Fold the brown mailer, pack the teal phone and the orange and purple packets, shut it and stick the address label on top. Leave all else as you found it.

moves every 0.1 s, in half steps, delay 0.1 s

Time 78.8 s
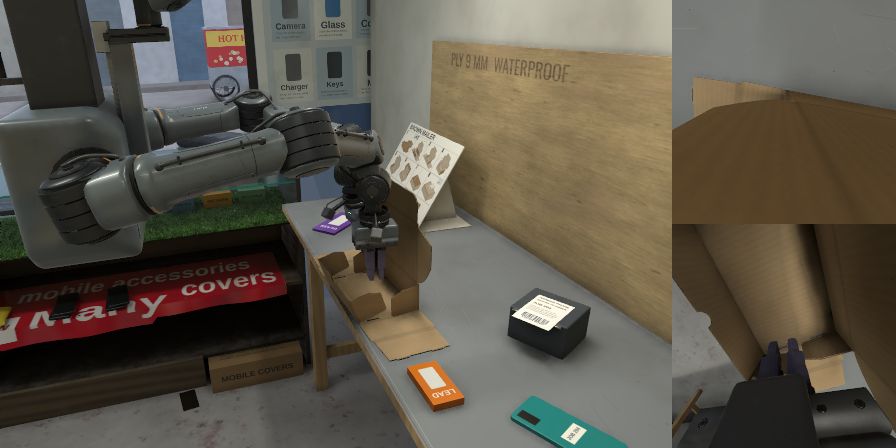C522 R515635512501600501599499516004e484543450 L513641560516598505535499406000e441554593

R474514429498510501500
R484528454498508501500
R498528481
R510522500
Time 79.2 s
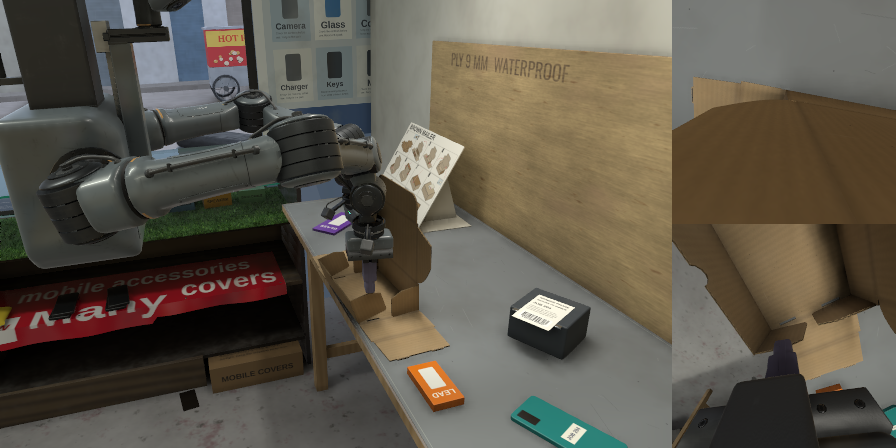C522 R512638499500600500600500509000e485543435 L513641560516598505535499406000e441554593

R515518509
R513518510
R506514508
R500506503
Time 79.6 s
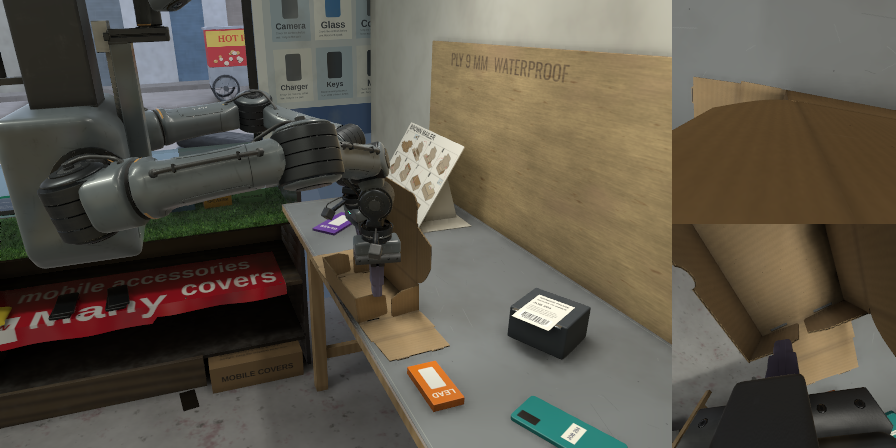C522 R516640501500600500600500509000e485545438 L513641560516599505535499406000e441554593

R497496500
R501486494500502500500
R512482480500516500500
R524486463500536500500
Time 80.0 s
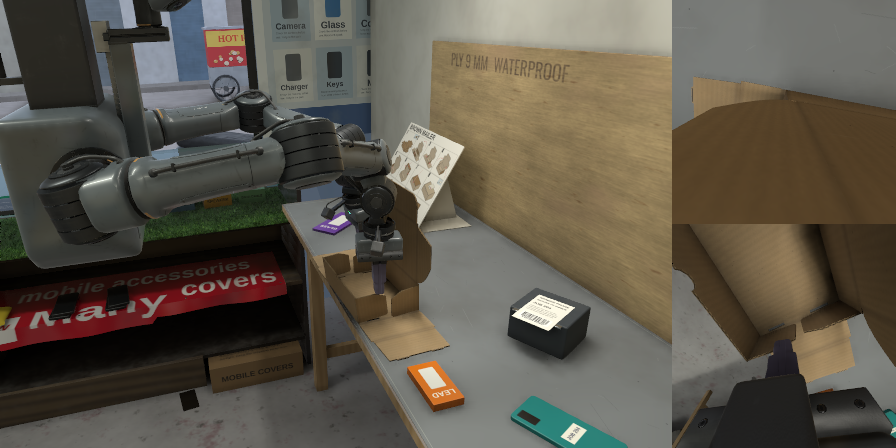C522 R517638500500600500600500506000e485545439 L513641560516599505535499406000e441554593

R531492458500558500500e500500472
R532498460500576500500e499492483
R534510453501584502500e501502482
R537522443501584502500e503522472
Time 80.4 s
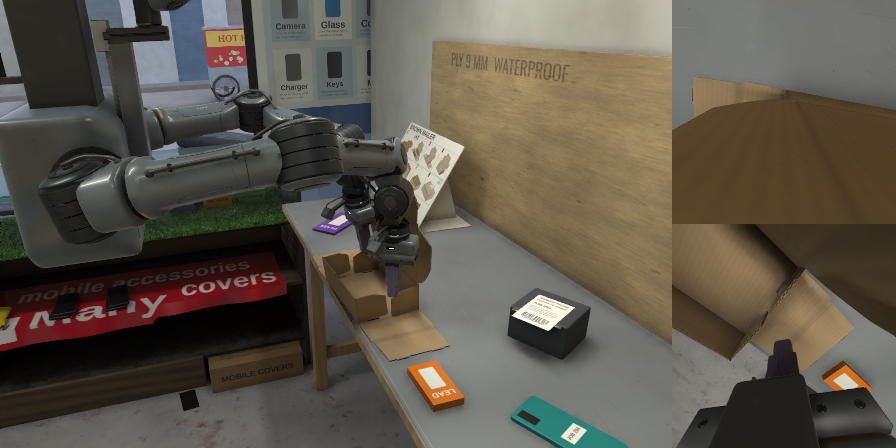C522 R525636492500600500591500459000e485544434 L513641560516599505535499406000e441554593

R537540430500576500500e504534466
R536552423500566500500
R534560420500556500500
R530558425500548500500
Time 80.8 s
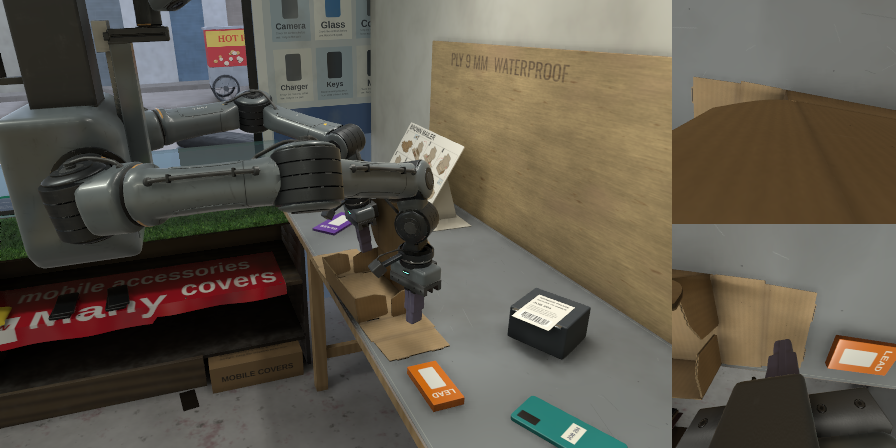C522 R534645476500600501556501417000e486550427 L513641560516599505535499406000e441554593

R521546443500536500500
R513530462499522498500
R505516481499510498500
R497508492500504500500
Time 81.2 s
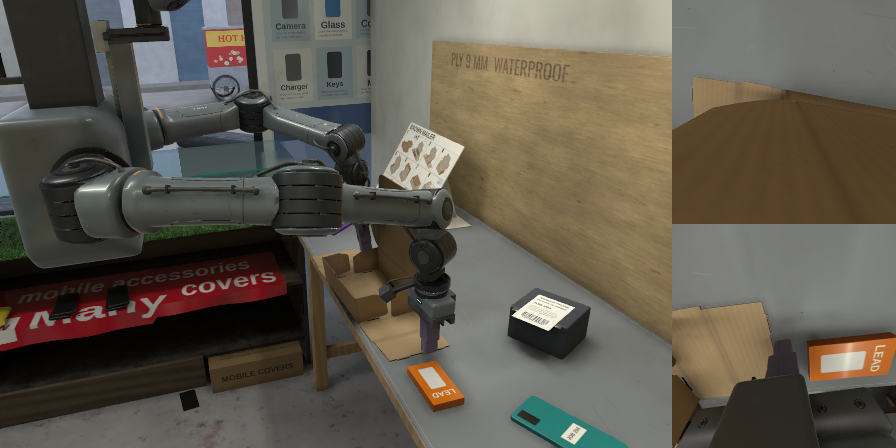C522 R539654466500600500535500406000e486557422 L513641560516599505535499406000e441554593

hold
hold
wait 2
R493502498
R492502499
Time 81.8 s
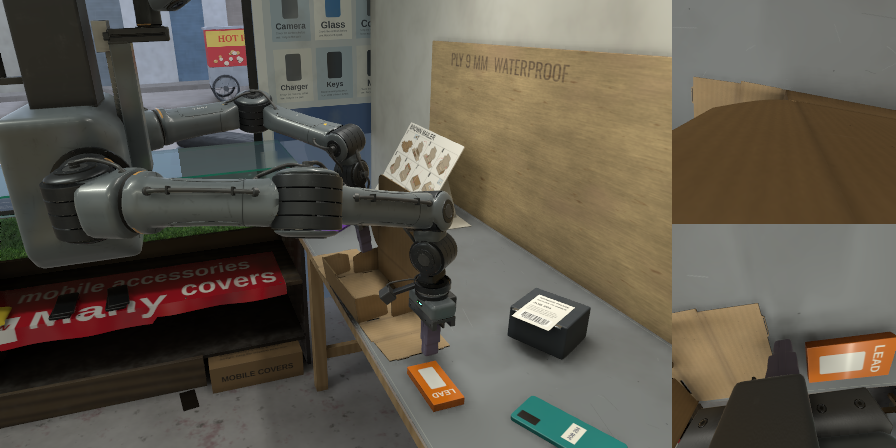C522 R539654465501600500534500406000e486558421 L513641560516599505535499406000e441554593

hold
R493502498
hold
hold
R490514503
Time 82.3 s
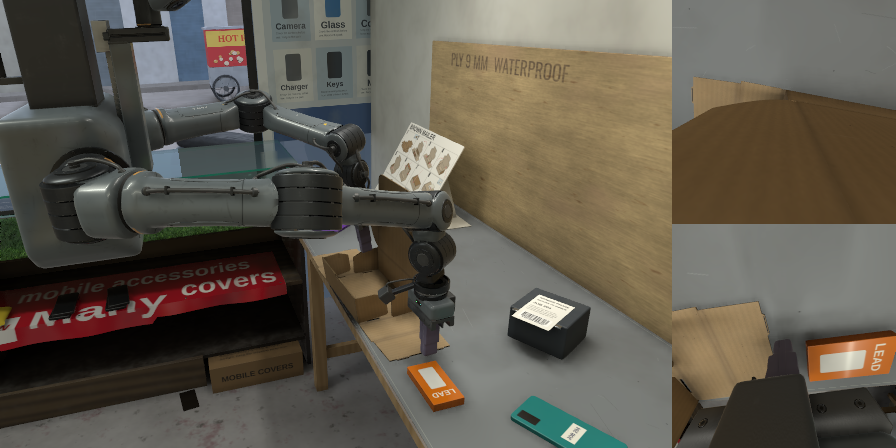C522 R539654465501600500534500406000e486558421 L513641560516599505535499406000e441554593

R486524508498500501500
R488522507
R492512503
R492506506
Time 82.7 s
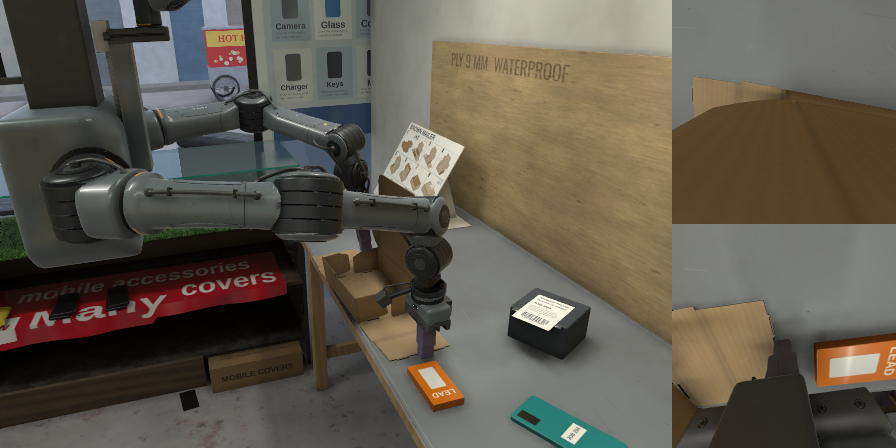C522 R538657467500600500534500406000e486560422 L513641560516599505535499406000e441554593

R490504513
R490502513
hold
R490498513
